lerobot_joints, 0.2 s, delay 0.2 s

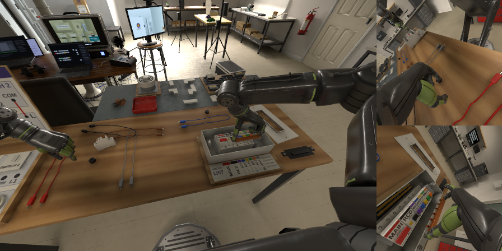R joints 109 44 -118 108 86 -109 136, 408 -300 136, -27 -3 -96, 14 -99 -1, 96, tips 14 -10 124, 26 138 103, 4 107 126, -10 40 66, -21 39 60. L joints 59 57 -50 58 104 -104 -105, 457 430 75, 0 1 -100, 25 97 1, 28, tips 15 -17 124, 15 -77 125, 6 -44 74, -10 -40 66, -21 -39 60. Torso joints 443. Camera 103 -11 562, 68 -11 -73, -16 -99 0
{"right_j1.pos": 108.5, "right_j2.pos": 43.5, "right_j3.pos": -118.3, "right_j4.pos": 108.0, "right_j5.pos": 86.4, "right_j6.pos": -109.2, "right_j7.pos": 136.4, "right_grip.pos": 100, "right_thumb_x.pos": 14.3, "right_thumb_y.pos": -9.9, "right_thumb_z.pos": 123.6, "right_index_x.pos": 25.5, "right_index_y.pos": 138.2, "right_index_z.pos": 102.7, "right_middle_x.pos": 3.7, "right_middle_y.pos": 107.4, "right_middle_z.pos": 125.9, "right_ring_x.pos": -9.7, "right_ring_y.pos": 39.9, "right_ring_z.pos": 65.9, "right_little_x.pos": -21.1, "right_little_y.pos": 38.7, "right_little_z.pos": 59.6, "left_j1.pos": 59.1, "left_j2.pos": 57.4, "left_j3.pos": -49.7, "left_j4.pos": 58.1, "left_j5.pos": 104.4, "left_j6.pos": -103.7, "left_j7.pos": -104.9, "left_grip.pos": 30, "left_thumb_x.pos": 15.4, "left_thumb_y.pos": -16.9, "left_thumb_z.pos": 124.3, "left_index_x.pos": 15.4, "left_index_y.pos": -76.9, "left_index_z.pos": 125.3, "left_middle_x.pos": 6.0, "left_middle_y.pos": -43.7, "left_middle_z.pos": 74.4, "left_ring_x.pos": -9.7, "left_ring_y.pos": -40.4, "left_ring_z.pos": 66.4, "left_little_x.pos": -20.9, "left_little_y.pos": -38.8, "left_little_z.pos": 60.0, "t1.pos": 442.6}

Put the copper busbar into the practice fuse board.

{"right_j1.pos": 109.8, "right_j2.pos": 40.9, "right_j3.pos": -120.9, "right_j4.pos": 107.2, "right_j5.pos": 88.6, "right_j6.pos": -106.8, "right_j7.pos": 137.6, "right_grip.pos": 100, "right_thumb_x.pos": 12.7, "right_thumb_y.pos": 10.0, "right_thumb_z.pos": 126.8, "right_index_x.pos": 25.5, "right_index_y.pos": 138.2, "right_index_z.pos": 102.9, "right_middle_x.pos": 4.5, "right_middle_y.pos": 89.0, "right_middle_z.pos": 127.3, "right_ring_x.pos": -9.8, "right_ring_y.pos": 39.9, "right_ring_z.pos": 65.9, "right_little_x.pos": -20.9, "right_little_y.pos": 38.6, "right_little_z.pos": 59.6, "left_j1.pos": 59.0, "left_j2.pos": 57.4, "left_j3.pos": -49.7, "left_j4.pos": 58.1, "left_j5.pos": 104.5, "left_j6.pos": -103.7, "left_j7.pos": -104.9, "left_grip.pos": 30, "left_thumb_x.pos": 15.4, "left_thumb_y.pos": -16.8, "left_thumb_z.pos": 124.3, "left_index_x.pos": 15.4, "left_index_y.pos": -77.1, "left_index_z.pos": 125.3, "left_middle_x.pos": 6.0, "left_middle_y.pos": -43.7, "left_middle_z.pos": 74.5, "left_ring_x.pos": -9.7, "left_ring_y.pos": -40.5, "left_ring_z.pos": 66.4, "left_little_x.pos": -20.7, "left_little_y.pos": -38.8, "left_little_z.pos": 60.0, "t1.pos": 442.7}
